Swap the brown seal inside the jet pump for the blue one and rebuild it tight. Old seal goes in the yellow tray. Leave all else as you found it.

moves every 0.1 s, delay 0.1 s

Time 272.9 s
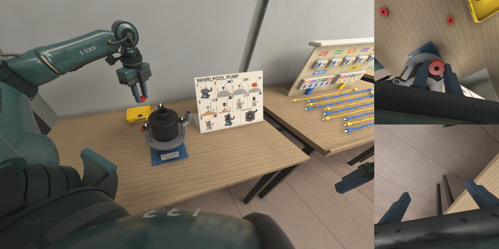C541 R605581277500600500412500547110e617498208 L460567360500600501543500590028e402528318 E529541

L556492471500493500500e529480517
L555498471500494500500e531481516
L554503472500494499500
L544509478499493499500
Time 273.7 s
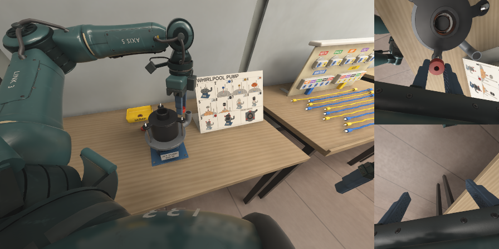C541 R605581277500600500412500547110e617498208 L495567342500600500527500596028e422519328 E529541

hold
L500506500
L500511500
L500512501
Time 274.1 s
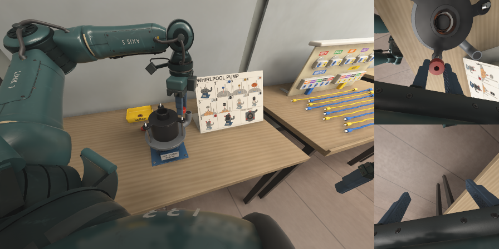C541 R605581277500600501412500547110e617498208 L495569342500600500527500596028e422520329 E529541

L500511501
L500511500
L500511500500504500500
L500508500500523500500
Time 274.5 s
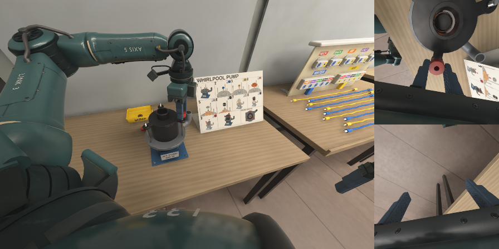C541 R605581277500600501412500547110e617498208 L495573342500600500527500596028e422521329 E529541

L500502500500543500500e498502500
L500502501500553500500
L500502501500556500500
L500502501500557500500
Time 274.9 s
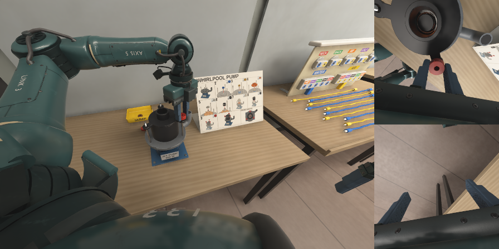C541 R605581277500600501412500547110e617498208 L495575342500600500572500569028e422523330 E529541

L500502501500556500500
L500502501500556500500e500504501
L501502501500555500500
L501501501499556500500
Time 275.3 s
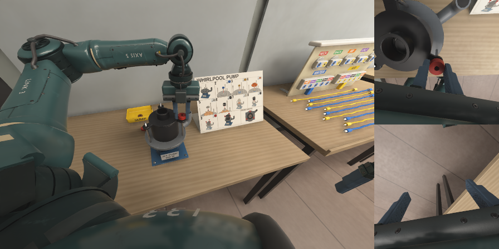C541 R605581277500600501412500547110e617498208 L495575342500600500598500482028e421526330 E529541

L501501501499556500500e501503501
L501501501500555500500
L501501501500556500500
L501501501499556500500
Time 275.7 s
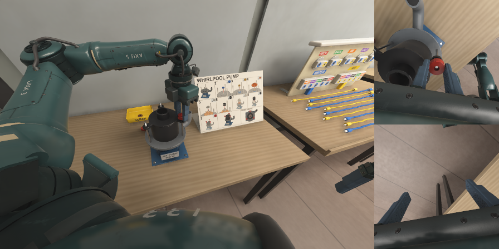C541 R605581277500600501412500547110e617498208 L495575342500600500552500415028e422527331 E529541

L501501500500555500500e501503501
L502501500500556500500
L502501500499556500500
L502501500499556500500
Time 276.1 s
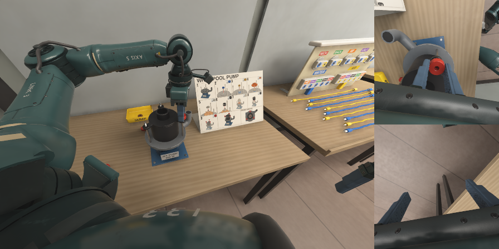C541 R605581277500600501412500547110e617498208 L495575342500600500472500404028e422529331 E529541

L501501500499556500500e502502501
L501501499499555500500
L501501499499556501500
L501501499499556501500
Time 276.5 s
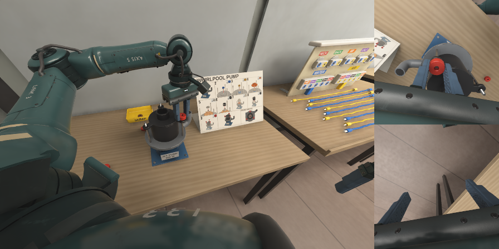C541 R605581277500600501412500547110e617498208 L495575342500600500410500456028e422531332 E529541

L501501499500556501500e502501501
L501501499500556501500
L501501499499556501500
L501501499499556501500
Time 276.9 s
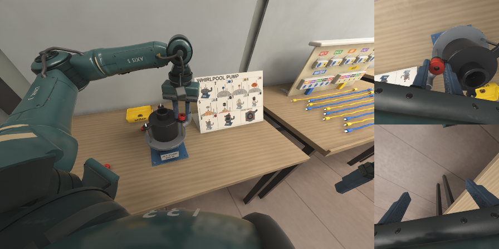C541 R605581277500600500412500547110e617498208 L495575342500600500407500537028e422532332 E529541

L500501499500553501500
L500500499500533501500e500499500
L500500499500512501500
hold
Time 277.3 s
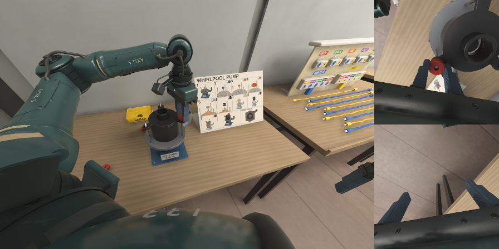C541 R605581277500600500412500547110e617498208 L495575342500600500443500582028e422533332 E529541

hold
L500500499500500500511
hold
L500500500
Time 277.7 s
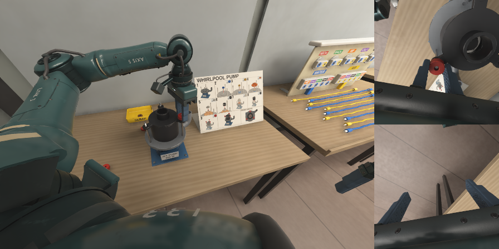C541 R605581277500600500412500547110e617498208 L495575342501600500445501584036e422533332 E529541

hold
L500500501500496501500
L500500500500475500500
L500500500500453500500
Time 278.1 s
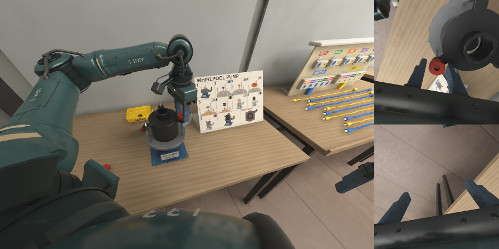C541 R605581277500600501412500547110e617498208 L495575342500600500439500579039e422533332 E529541

L500500500500443500500
L500500500501441500500e500495499
L500500500501441500500
L500500500500442500500
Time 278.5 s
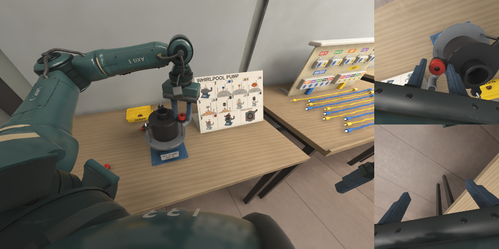C541 R605581277500600500412500547110e617498208 L495575342500600500400500506039e422531332 E529541

L500500500500441499500e500496499
L500500500500441499500
L500500500500441500500e500495499
L500500500500441500500
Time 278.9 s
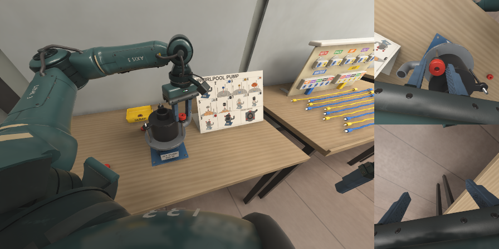C541 R605581277500600501412500547110e617498208 L495575342500600500432500426039e422530332 E529541

L500499500501440500500
L500500500500441500500e499493498
L500500500500441500500
L500500500501440500500
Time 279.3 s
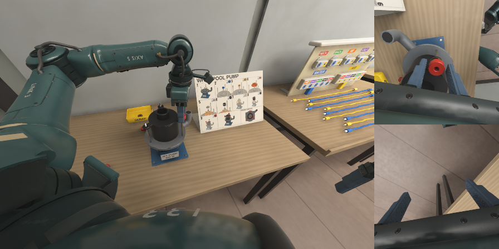C541 R605581277500600500412500547110e617498208 L495575342500600500515500401039e422527331 E529541

L500500500501441500500
L500500500500441500500
L500500500500440499500e499494498
L500500500501441499500
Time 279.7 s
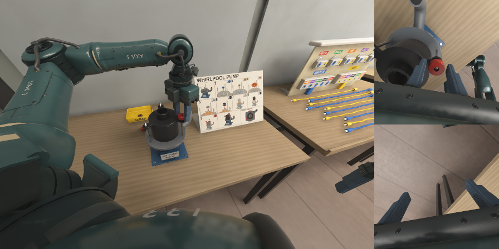C541 R605581277500600500412500547110e617498208 L495575342500600500587500450039e422526330 E529541

L500500500500441500500
L500500500500440500500
L500500500500440500500e501492498
L500500500500445500477
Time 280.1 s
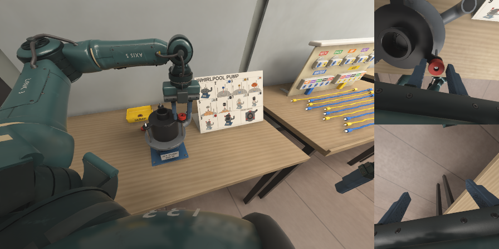C541 R605581277500600500412500547110e617498208 L495575342500600500593500537039e421524330 E529541

L500500500500466500500
L500500500500487500500
hold
L500500500500504500500
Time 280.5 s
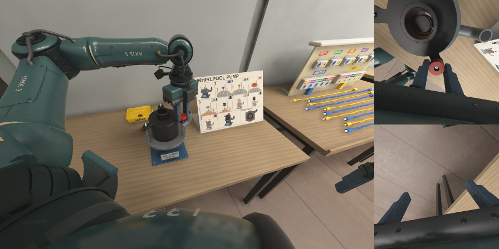C541 R605581277500600500412500547110e617498208 L495575342500600500570500572028e422523330 E529541

L500500500500525500500
L500500500500548500500
L500500500500557500500
L501500500500559500500e501503501
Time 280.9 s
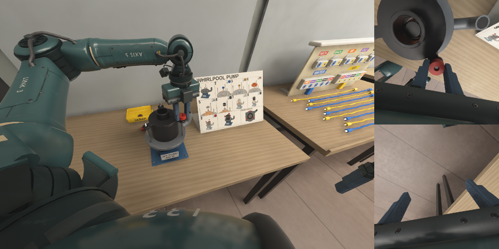C541 R605581277500600500412500547110e617498208 L495575342500600500591500541028e421524330 E529541

L501500500500559500500
L501500500500559500500
L501500500500558500500
L501500500500559501500e501501501
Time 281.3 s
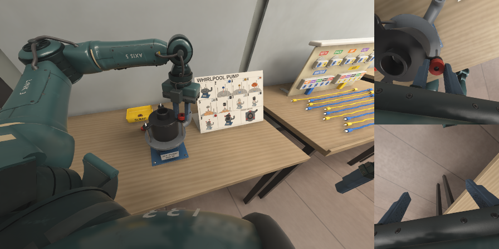C541 R605581277500600500412500547110e617498208 L495575342500600500584500445028e421527331 E529541

L501500500500559501500
L501500500500560501500
L501500500500560500500
L501500500500559500500
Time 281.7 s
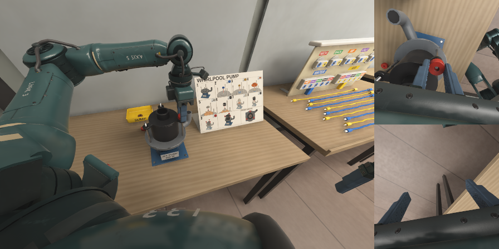C541 R605581277500600501412500547110e617498208 L495575342500600500521500402028e422528331 E529541

L501500500500559500500e502502501
L501500500499559500500
L501500500500559500500
L501500500500559500500
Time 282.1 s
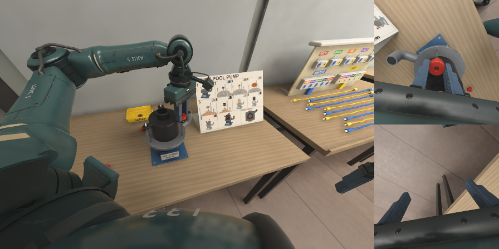C541 R605581277500600501412500547110e617498208 L495575342500600500429500430028e422531332 E529541

L501500500499559501500e501501501
L501500500500559501500
L501500500500560501500
L501500500499560501500
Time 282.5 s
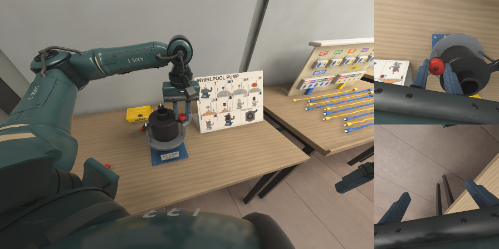C541 R605581277500600501412500547110e617498208 L495575342500600500400500500028e422531332 E529541

L501500500499560501500e501502501
L501500500500556501500
L501500500500534500500
hold
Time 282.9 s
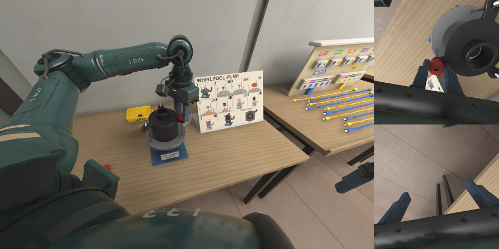C541 R605581277500600500412500547110e617498208 L495575342500600500441500581028e422533332 E529541

hold
hold
L501500500500500500511
hold
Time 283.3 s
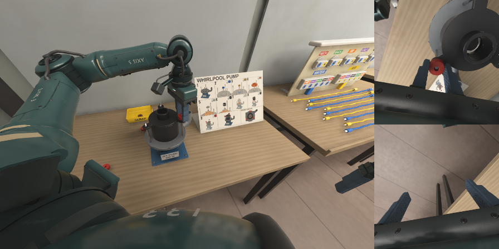C541 R605581277500600501412500547110e617498208 L495575342500600500445500583028e422533332 E529541

hold
hold
L499500500500486500500
L499500500500463500500
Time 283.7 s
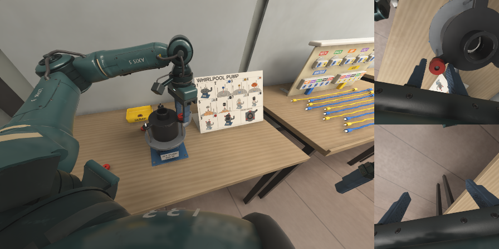C541 R605581277500600500412500547110e617498208 L495575342500600500443500582039e422533332 E529541

L500500500500447500500e500495499
L500500500500442500500
L500500500501441500500
L500500500501440500500
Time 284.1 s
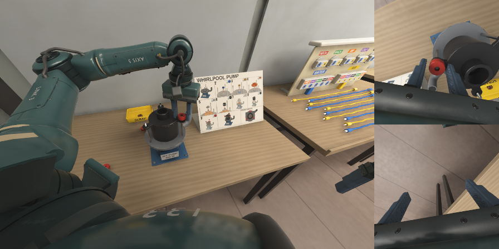C541 R605581277500600500412500547110e617498208 L495575342500600500400500506039e422532332 E529541

L500500500500441500500e500494499
L500500500500442500500
L500500500500441500500
L500500500500441499500
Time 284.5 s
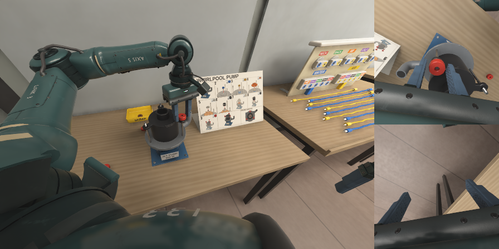C541 R605581277500600501412500547110e617498208 L495575342500600500432500426039e422530332 E529541

L500500500500440499500e499494498
L500500499500441500500
L500500500501441500500
L500500500501442500500
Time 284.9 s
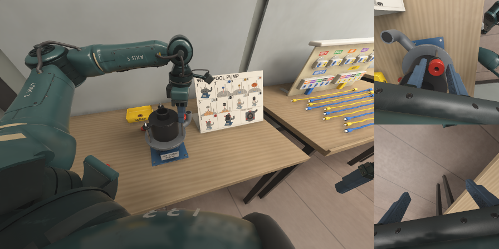C541 R605581277500600500412500547110e617498208 L495575342500600500516500401039e422528331 E529541

L500500500500441500500e500495499
L500500500500441500500
L500500500500440500500
L500500500500441500500e499494498
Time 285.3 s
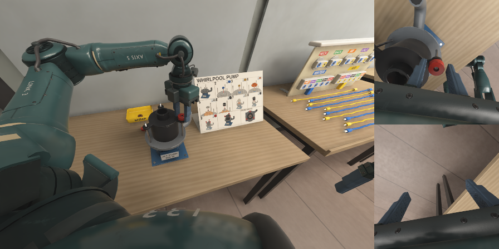C541 R605581277500600501412500547110e617498208 L495576342500600500587500451039e422527331 E529541

L500500500501442500500
L500500500501441500500
L500500500500441500500
L500500500500441499500e500494498
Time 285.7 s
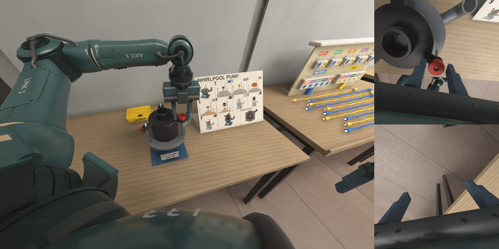C541 R605581277500600500412500547110e617498208 L495575342500600500593500537039e422525330 E529541

L500500500500455500477
L500499500500478500500
L500500500500494500500
hold
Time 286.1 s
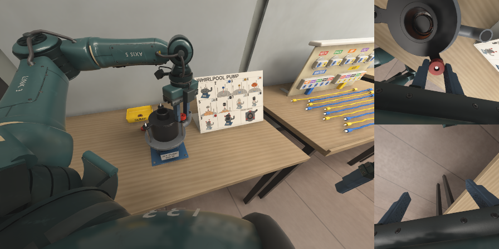C541 R605581277500600501412500547110e617498208 L495575342500600500570500571029e422523330 E529541

hold
hold
L500500501500514500500
L500500501500537500500
L500500501500554500500
